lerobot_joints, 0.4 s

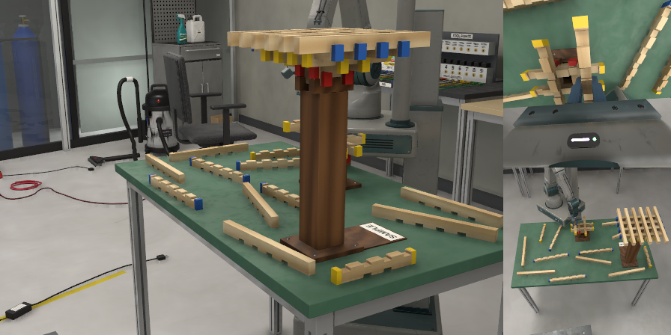R joints -62 13 12 130 -5 36 35, 165 347 958, 0 1 -100, 68 -74 0, 17. Torso joints 529. Base. Camera -80 2083 1293, 23 -94 -26, -97 -24 -1
{"j1.pos": -62.0, "j2.pos": 13.3, "j3.pos": 12.2, "j4.pos": 130.4, "j5.pos": -4.7, "j6.pos": 36.2, "j7.pos": 35.0, "grip.pos": 16, "t1.pos": 528.7, "forward.pos": 0.0, "left.pos": 0.0, "turn_left.pos": 0.0}

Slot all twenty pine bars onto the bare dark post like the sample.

{"j1.pos": -67.1, "j2.pos": 16.3, "j3.pos": 13.2, "j4.pos": 131.0, "j5.pos": -6.4, "j6.pos": 32.8, "j7.pos": 42.5, "grip.pos": 0, "t1.pos": 528.7, "forward.pos": -0.1, "left.pos": 0.0, "turn_left.pos": 0.0}
